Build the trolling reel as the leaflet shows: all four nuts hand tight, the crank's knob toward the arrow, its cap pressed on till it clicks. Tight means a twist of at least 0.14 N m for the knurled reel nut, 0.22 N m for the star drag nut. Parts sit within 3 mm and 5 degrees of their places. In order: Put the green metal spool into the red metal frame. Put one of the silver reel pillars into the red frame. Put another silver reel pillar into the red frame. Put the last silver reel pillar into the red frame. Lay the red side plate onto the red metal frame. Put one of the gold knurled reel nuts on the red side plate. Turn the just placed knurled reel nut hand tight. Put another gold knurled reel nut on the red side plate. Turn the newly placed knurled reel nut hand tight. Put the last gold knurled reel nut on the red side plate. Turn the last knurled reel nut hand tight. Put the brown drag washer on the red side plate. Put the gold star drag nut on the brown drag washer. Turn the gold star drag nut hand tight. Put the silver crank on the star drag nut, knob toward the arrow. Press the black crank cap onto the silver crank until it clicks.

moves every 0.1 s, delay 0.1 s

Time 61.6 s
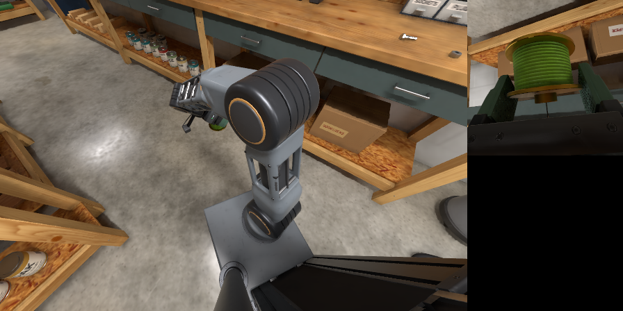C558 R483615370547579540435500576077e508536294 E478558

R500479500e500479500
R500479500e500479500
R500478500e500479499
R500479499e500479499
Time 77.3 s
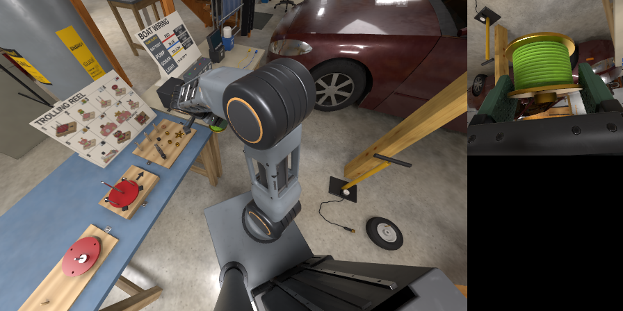C558 R483617370547579540435500576077e507536295 E478558

B511500504
B507500503
B503500503
B501500507
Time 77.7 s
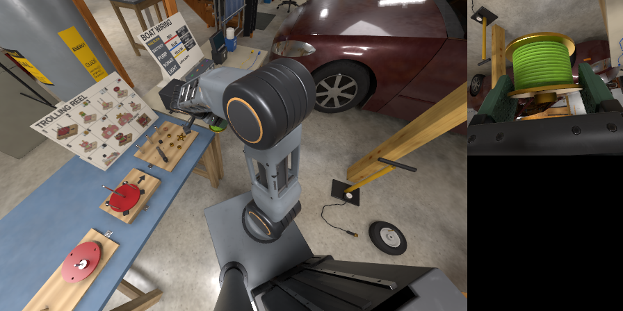C558 R483617370547579540435500576077e508536294 E478558

B501500515
B503500526
B505500536
R499500500 B506501544
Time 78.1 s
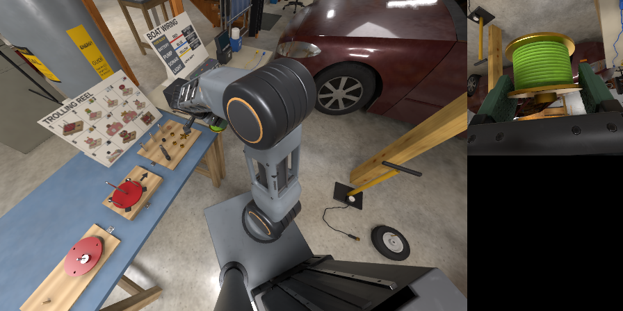C558 R483617370547579540435500576077e507536294 E478558

B508501552
R499499499 B509501558
R499499500500499500500 B509501564
B510501570
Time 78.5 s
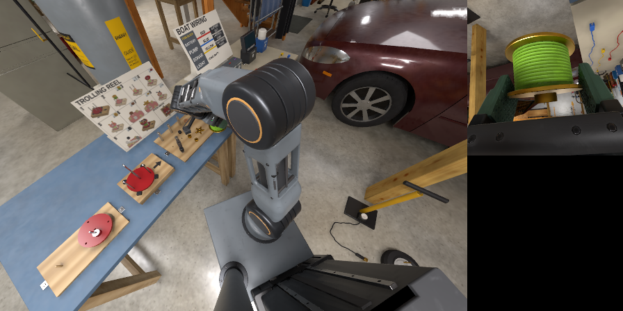C558 R482617370547579540435500576077e507536294 E478558

B511501575
R500500500 B511501577
B511501578
R500499499 B512501579
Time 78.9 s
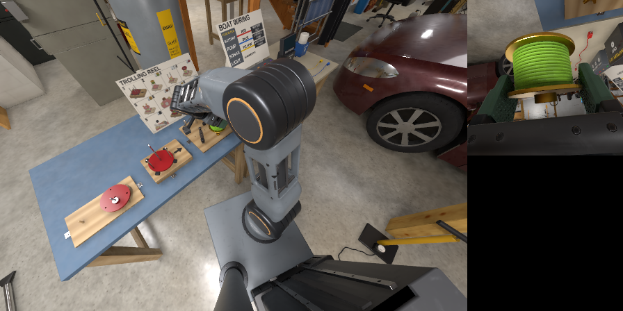C558 R482617370546579540434500575077e507536294 E478558

B512501578
B511501575
B510501571
B509501567
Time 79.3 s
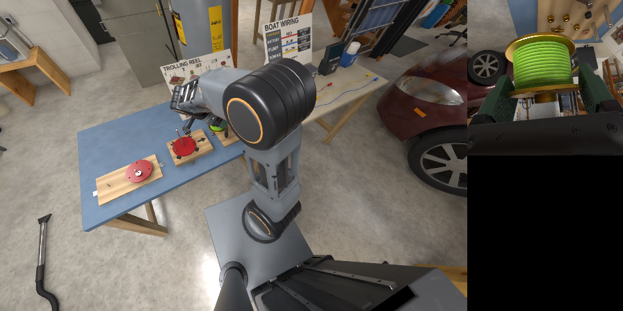C558 R482617370546579540434500575077e507536294 E478558

B509501562
B508501555
B507501547
R501499500 B505501538
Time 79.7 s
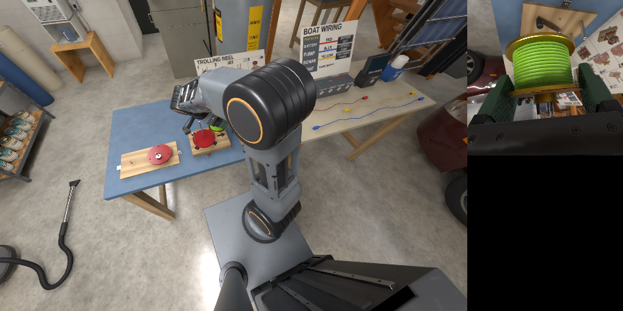C558 R482617369546579540434500575077e507536294 E478558

B504501529
R501500500 B503501519
B501501510
R501500500500501500500
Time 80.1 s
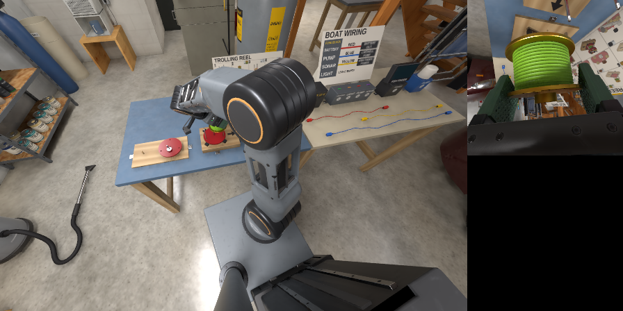C558 R482617370546579540434500575077e508536294 E478558

R501499500
hold
hold
hold
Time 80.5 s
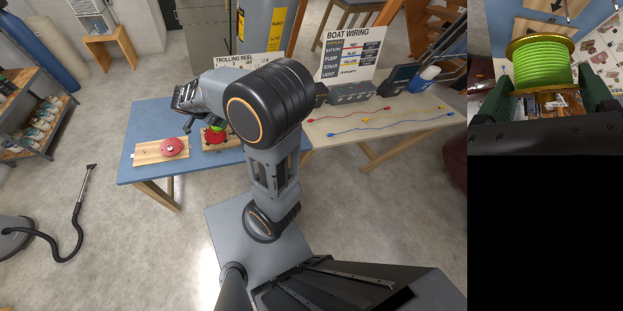C558 R483617370547579540435500576077e508536294 E478558

B502500500
B512500499
B527500497
B541499492
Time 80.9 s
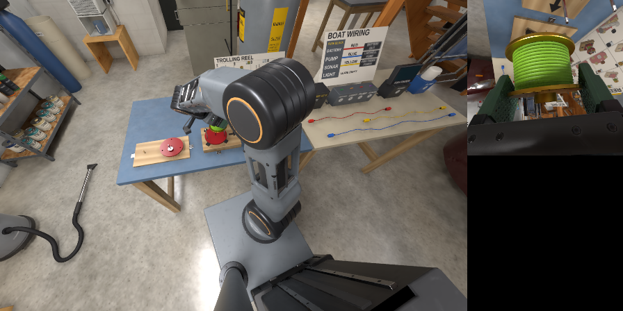C558 R482617370546579540435500576077e507536297 E478558

B550499487
B551499490
B545499492
B535499493
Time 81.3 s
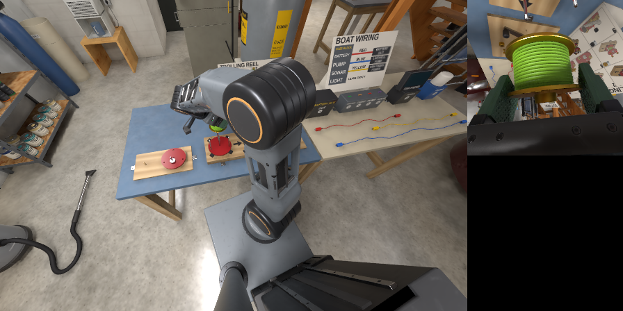C558 R483617370547579540435500576077e507536296 E478558

B519499495
hold
hold
hold
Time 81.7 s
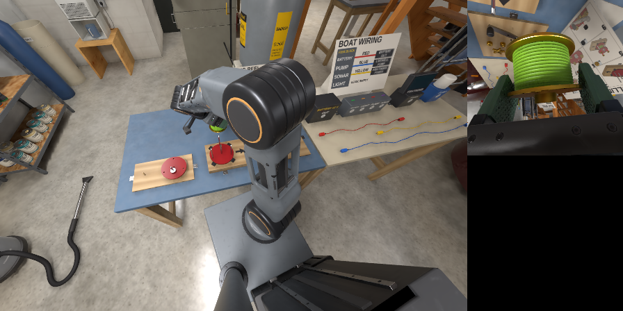C558 R483617370547579540435500576077e508536295 E478558

hold
hold
hold
hold
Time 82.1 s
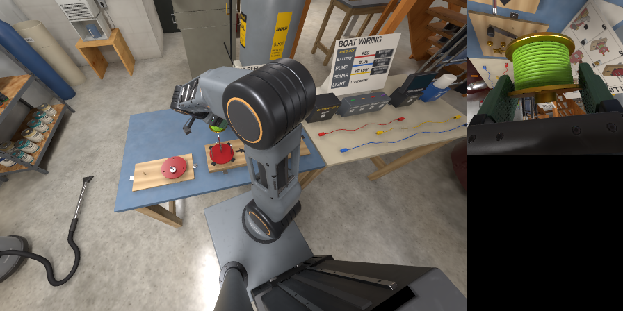C558 R483617370547579540435500576077e508536295 E478558

hold
R499500500 B500500500
R495503503
R490508507
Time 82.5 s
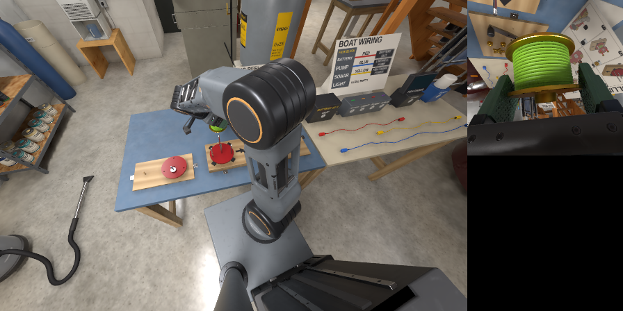C558 R482617370547579540435500576077e507537295 E478558

R481515512
R473522517
R467526521
R466527522
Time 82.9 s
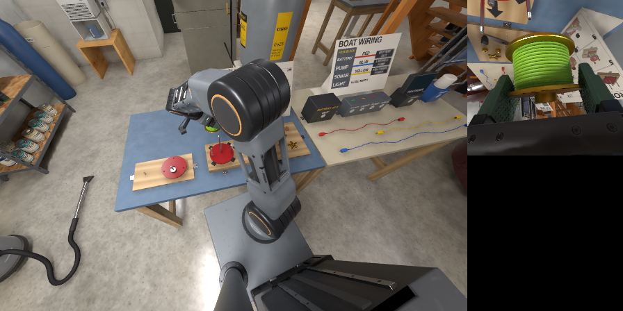C558 R473625376547579540435501576077e497543305 E478558

R466527522
R466528522
R466528522
R467529521
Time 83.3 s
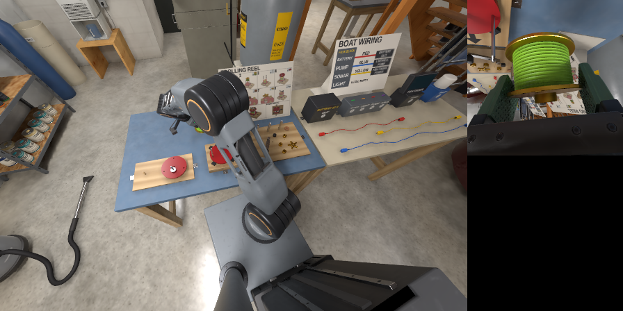C558 R458637386547579540435501576077e484556317 E478558

R472532517
R480535512
R489536507
R495535503
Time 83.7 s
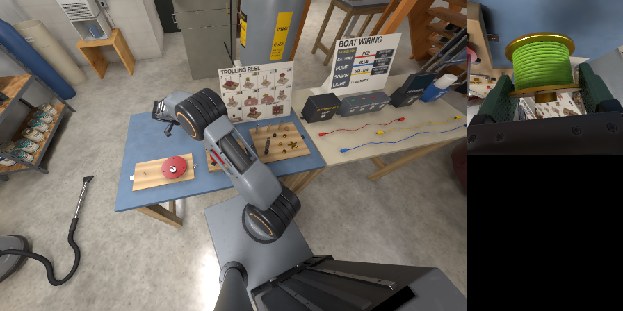C558 R447652393547579540435501576077e475571324 E478558

R498530501
R500524500
R500516499
R500509499
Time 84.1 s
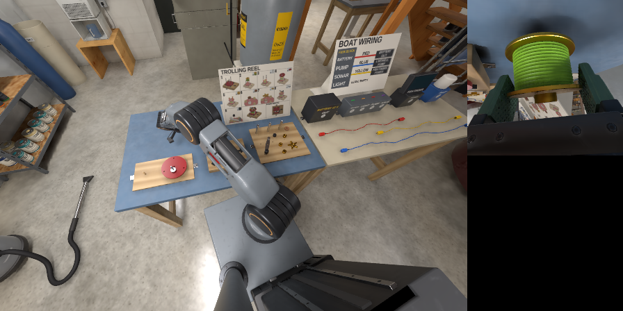C558 R447664394547579540435500576077e473577326 E478558

R500506500
R500505500
R500504500
hold
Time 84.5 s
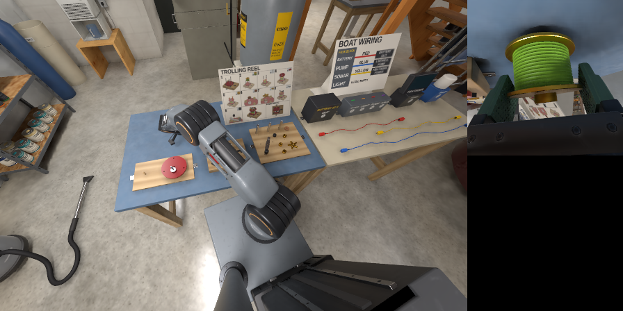C558 R447667394547579540435500576077e472578327 E478558

hold
R500501500
R500501500500500500517
hold
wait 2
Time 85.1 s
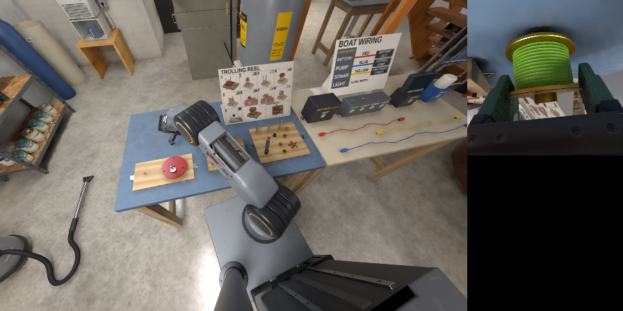C558 R446667394547578541435500576077e472578327 E478558

hold
hold
R501498500
R500492500
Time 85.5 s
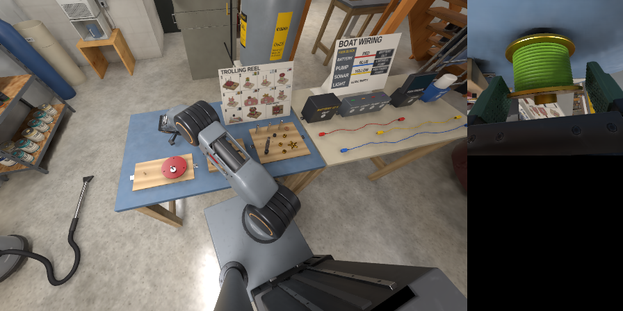C558 R447667394547578540435500576094e472578327 E478558

R500485500499500500500
R499484499496498503500
R499486500492496505500
R500489500489494507500
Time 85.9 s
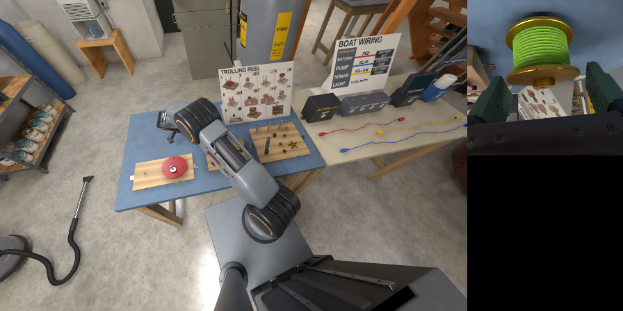C558 R446661394544582538433501574094e475573326 E478558

R499491499487493508500
R499491499487493509500
R499490499487493509460
R499491499487492510460
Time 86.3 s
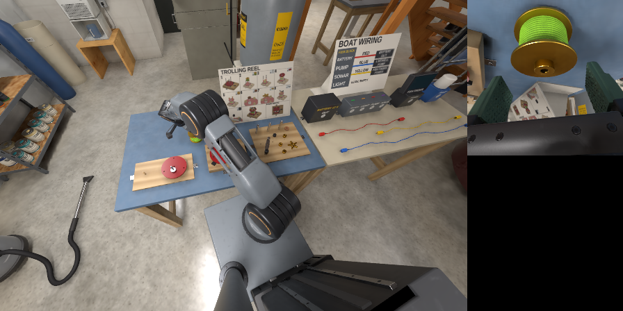C558 R446657393529592525425506566094e480568326 E478558

R498491499488492510460
R498491499488492510500
R499490499488492510460
R499491499489493510467
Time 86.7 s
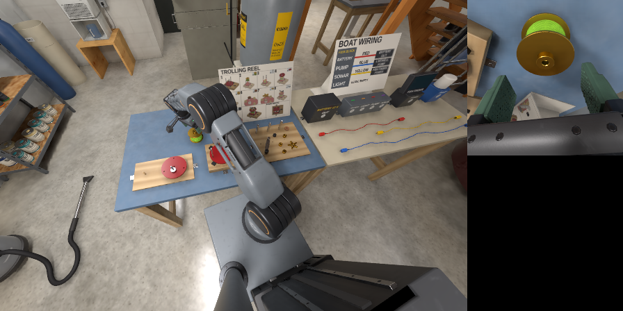C558 R445653393512599510417504555074e485566328 E478558

R499492499491493510500
R499495499495496506500
hold
hold
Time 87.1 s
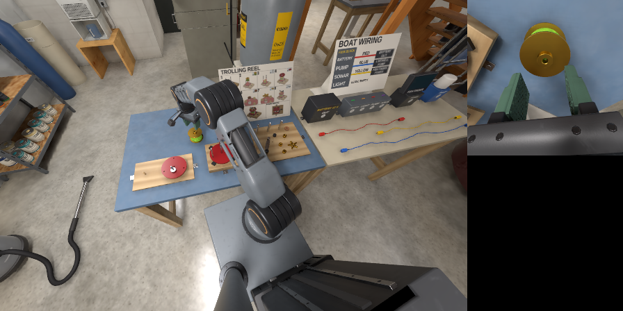C558 R444650392500600500412500548046e488565329 E478558

R500500501500500500500
hold
R501501500500497500500
R501505499500485500500
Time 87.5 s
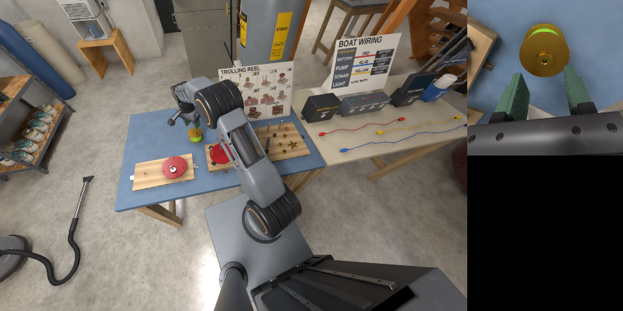C558 R444650392500600500412500547046e488565329 E478558

R500509499500472500500
R499512499499462500500
R500514499499459500500
R500516499500469500500
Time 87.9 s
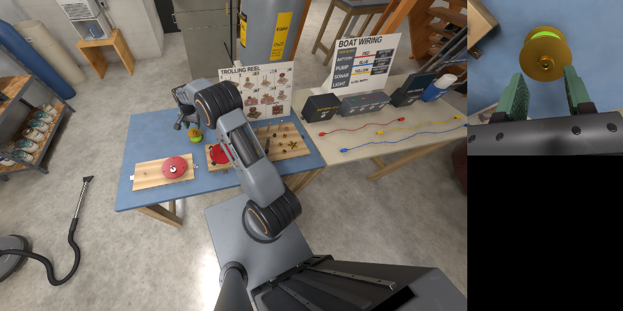C558 R444655392500600499400500504046e487567330 E478558

R500517499501483500500
R500516499500493500500
R500513500500498500460
R500507500500500500460
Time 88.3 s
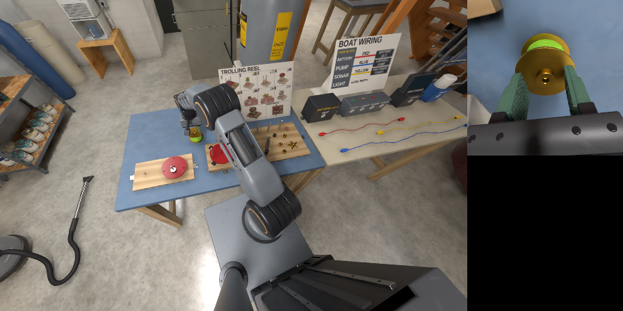C558 R444662392500600500402500480046e486570332 E478558

R500503500500500500460
hold
hold
R500500500500500500460
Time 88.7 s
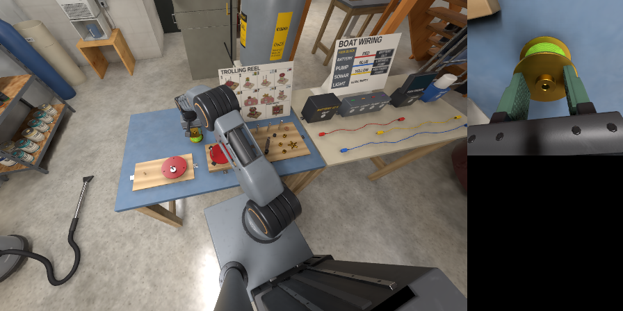C558 R444663392500600500402500480035e486570332 E478558

hold
hold
hold
hold
R500491500
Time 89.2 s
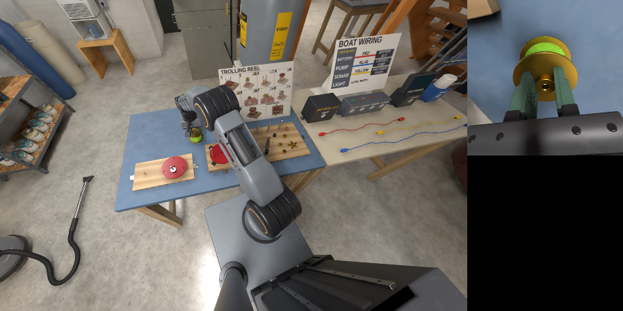C558 R444663392500600500402500480023e486570332 E478558

R500481500
R501472500
R503466498
R513462489
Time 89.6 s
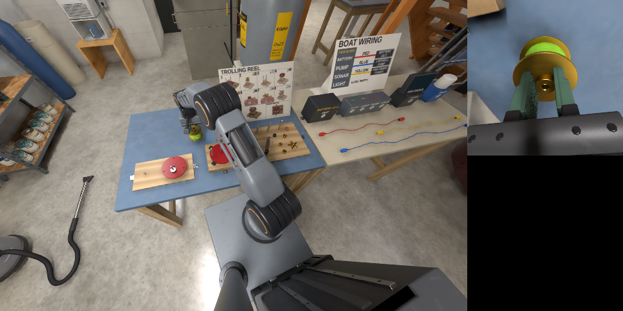C558 R445654391500600500402500480023e488565329 E478558

R525460480
R533459473
R536461469
R539466466
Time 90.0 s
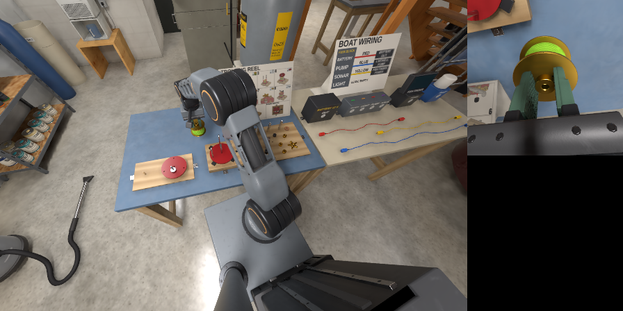C558 R456637382499600500402499480023e498548316 E478558

R542473465
R543483464
R542491465
R533496472
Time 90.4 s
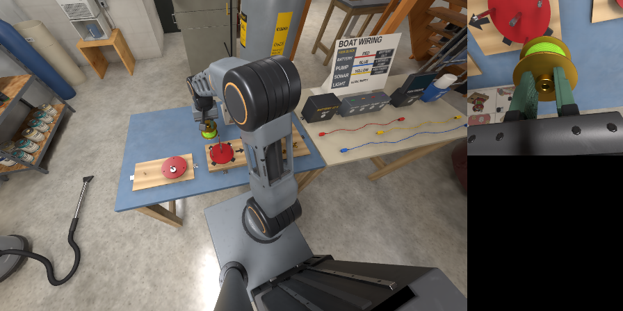C558 R473627366499600500402499480023e511537299 E478558

R521499482
R509500492
R503500498
hold
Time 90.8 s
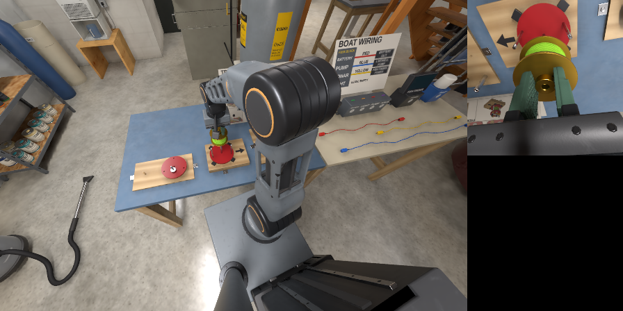C558 R481627360500600500402500480023e514535294 E478558

hold
R500503500
R501508500
R501512500
